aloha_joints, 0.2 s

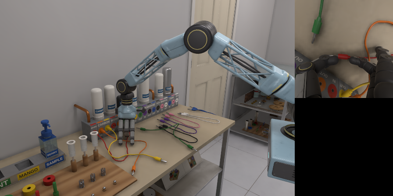R joints -8 54 -10 77 14 52 -124, 858 37 814, -3 5 -100, -46 89 6, 29, tips 0 -27 157, 30 101 174, 0 25 160, -30 99 175. Torso joints 455. Base. Camera 244 987 1415, 43 -84 -33, -89 -46 0
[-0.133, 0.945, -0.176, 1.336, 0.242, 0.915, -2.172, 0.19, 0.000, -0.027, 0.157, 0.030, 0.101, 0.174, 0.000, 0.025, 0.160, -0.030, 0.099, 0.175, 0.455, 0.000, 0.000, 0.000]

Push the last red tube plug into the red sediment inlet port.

[-0.134, 0.921, -0.183, 1.392, 0.254, 0.883, -2.140, 0.09, 0.000, -0.022, 0.155, 0.030, 0.100, 0.174, 0.000, 0.013, 0.155, -0.030, 0.098, 0.175, 0.454, 0.000, 0.000, 0.000]
